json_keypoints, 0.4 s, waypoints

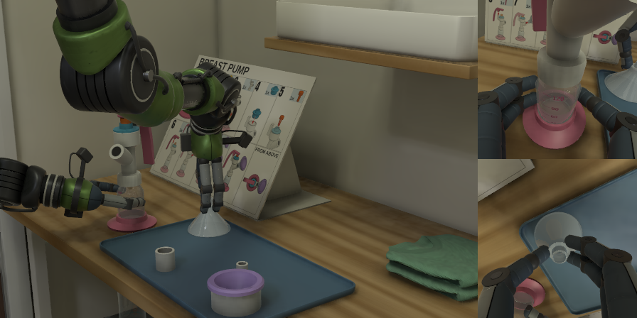R 600 -17 860, 0 0 -100, -60 -80 0, 17, tips 0 -17 145, 12 17 147, -12 17 147. L 540 134 853, 94 -11 -31, -12 -99 0, 44, tips 0 31 145, 12 -30 146, -12 -30 146. Base. Camera -460 -938 1334, 75 60 -27, 62 -79 -2
{"right": {"points": [600.0, -17.0, 980.1, 611.6, -2.0, 860.2, 589.4, -31.8, 860.0], "thumb": [0.0, -17.0, 145.0], "index": [11.5, 17.3, 146.6], "middle": [-11.5, 17.3, 146.7]}, "left": {"points": [426.8, 147.4, 890.4, 536.4, 102.4, 853.2, 544.0, 165.5, 853.5], "thumb": [0.0, 30.8, 144.6], "index": [11.5, -30.1, 145.8], "middle": [-11.5, -29.6, 145.9]}, "base": [0.0, 0.0, 0.000]}

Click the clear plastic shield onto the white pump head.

{"right": {"points": [599.5, -16.6, 990.4, 606.7, -7.6, 870.4, 593.4, -25.4, 870.3], "thumb": [0.0, -5.6, 140.8], "index": [11.5, 8.4, 143.5], "middle": [-11.5, 6.6, 143.1]}, "left": {"points": [426.7, 147.4, 890.4, 537.1, 109.7, 853.3, 543.0, 158.2, 853.6], "thumb": [0.0, 12.8, 139.6], "index": [11.5, -14.1, 141.8], "middle": [-11.5, -13.6, 140.9]}}
